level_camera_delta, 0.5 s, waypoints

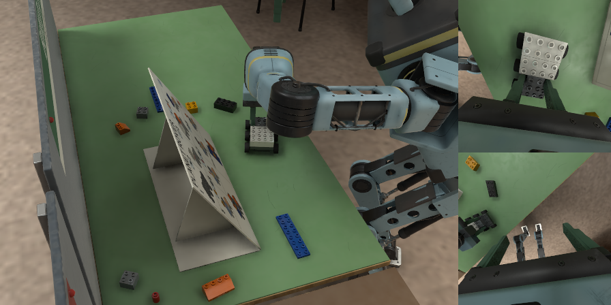R 152 716 1373, 0 100 0, 20 0 98, 110. L 98 929 1109, 0 100 1, -100 0 5, 39. Base. Camera 981, 0 69 73, 100 -1 0

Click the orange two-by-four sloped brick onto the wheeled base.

R500500500 L501477499499496500503
